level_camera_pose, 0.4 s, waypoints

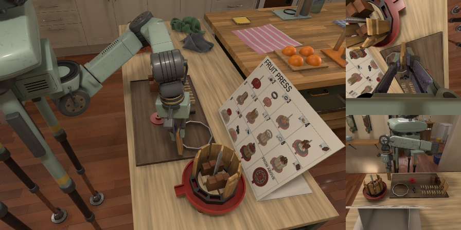R 17 530 449, 12 99 3, -98 11 17, 11. Base. Camera 702, 0 71 70, 100 0 0
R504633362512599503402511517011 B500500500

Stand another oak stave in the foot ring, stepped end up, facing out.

R509631337512599507402513486000
